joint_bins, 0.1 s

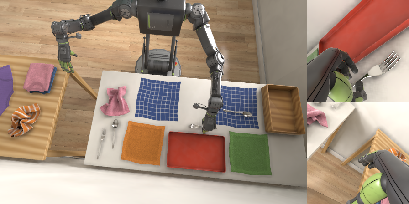R joints 12 65 30 101 68 -97 -2, 404 -526 159, 0 0 -100, 100 0 0, 96, tips 15 -12 123, 21 106 124, 4 106 125, -13 107 122, -28 104 102. L joints 67 31 -46 48 48 -62 8, 699 347 19, 0 1 -100, -100 -3 0, 8, tips 18 -30 106, 18 -64 107, 6 -43 73, -10 -40 65, -22 -39 59. Torso joints 320. Base. Camera 901 39 1125, -29 -3 -96, -10 99 0

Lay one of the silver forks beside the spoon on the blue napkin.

128 128 128 128 128 128 128 255 128 128 128 128 128 128 128 128 128 128 128 128 128 128 128 128 127 128 126 128 129 127 23 128 127 129 128 128 128 128 128 128 128 128 128 128 128 128 128 128 128 128
